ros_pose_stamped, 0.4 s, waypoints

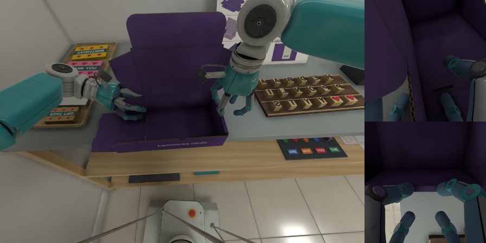R 408 -110 884, 0 1 -100, 79 -61 -1, 43, tips 0 -28 123, 28 0 122, 0 28 123, -28 0 123. L 437 140 842, 0 -91 -42, -83 -24 51, 62, tips 0 38 123, 38 0 123, 0 -38 123, -38 0 124. Base. Head 3 56. Camera 145 3 1184, 57 3 -82, 4 -100 0
right_pose: {position: {x: 0.4076, y: -0.1098, z: 0.8835}, orientation: {x: -0.898, y: -0.439, z: -0.002, w: 0.005}}
right_gripper: {position: 0.0428}
right_thumb: {thumb_x: 0.0000, thumb_y: -0.0280, thumb_z: 0.1227}
right_index: {index_x: 0.0283, index_y: 0.0000, index_z: 0.1224}
right_middle: {middle_x: 0.0000, middle_y: 0.0282, middle_z: 0.1228}
right_ring: {ring_x: -0.0284, ring_y: 0.0000, ring_z: 0.1227}
left_pose: {position: {x: 0.4366, y: 0.1404, z: 0.8418}, orientation: {x: 0.746, y: -0.394, z: 0.250, w: 0.475}}
left_gripper: {position: 0.0619}
left_thumb: {thumb_x: 0.0000, thumb_y: 0.0376, thumb_z: 0.1232}
left_index: {index_x: 0.0377, index_y: 0.0000, index_z: 0.1234}
left_middle: {middle_x: 0.0000, middle_y: -0.0376, middle_z: 0.1231}
left_ring: {ring_x: -0.0376, ring_y: 0.0000, ring_z: 0.1236}
base: {forward: 0.0000, left: 0.0000, turn_left: 0.000}
head: {pan: 0.044, tilt: 0.970}

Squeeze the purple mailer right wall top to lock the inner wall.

right_pose: {position: {x: 0.4076, y: -0.1098, z: 0.8935}, orientation: {x: -0.899, y: -0.437, z: -0.003, w: -0.002}}
right_gripper: {position: 0.0403}
right_thumb: {thumb_x: 0.0000, thumb_y: -0.0271, thumb_z: 0.1223}
right_index: {index_x: 0.0261, index_y: 0.0000, index_z: 0.1221}
right_middle: {middle_x: 0.0000, middle_y: 0.0252, middle_z: 0.1218}
right_ring: {ring_x: -0.0254, ring_y: 0.0000, ring_z: 0.1217}
left_pose: {position: {x: 0.4340, y: 0.1425, z: 0.8323}, orientation: {x: 0.744, y: -0.396, z: 0.258, w: 0.473}}
left_gripper: {position: 0.0622}
left_thumb: {thumb_x: 0.0000, thumb_y: 0.0382, thumb_z: 0.1232}
left_index: {index_x: 0.0345, index_y: 0.0000, index_z: 0.1222}
left_middle: {middle_x: 0.0000, middle_y: -0.0380, middle_z: 0.1231}
left_ring: {ring_x: -0.0596, ring_y: 0.0000, ring_z: 0.1219}
